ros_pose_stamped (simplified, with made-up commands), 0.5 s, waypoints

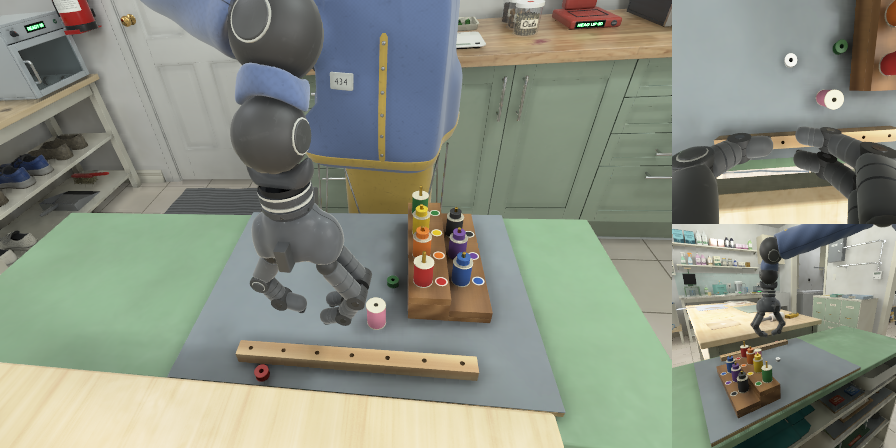R 766 97 92, -1 5 -100, -7 100 5, 24, tips 0 -24 159, 15 22 160, -15 22 160. Camera 1080 272 509, -73 -30 -61, -32 94 -9
pose: {position: {x: 0.7659, y: 0.0972, z: 0.0916}, orientation: {x: 0.037, y: -0.999, z: -0.024, w: 0.004}}
gripper: {position: 0.0241}
thumb: {thumb_x: 0.0000, thumb_y: -0.0242, thumb_z: 0.1589}
index: {index_x: 0.0152, index_y: 0.0224, index_z: 0.1600}
middle: {middle_x: -0.0152, middle_y: 0.0225, middle_z: 0.1600}

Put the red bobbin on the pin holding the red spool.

pose: {position: {x: 0.8460, y: 0.0330, z: 0.0473}, orientation: {x: 0.017, y: -1.000, z: -0.010, w: 0.001}}
gripper: {position: 0.0239}
thumb: {thumb_x: 0.0000, thumb_y: -0.0243, thumb_z: 0.1591}
index: {index_x: 0.0152, index_y: 0.0230, index_z: 0.1600}
middle: {middle_x: -0.0152, middle_y: 0.0223, middle_z: 0.1599}
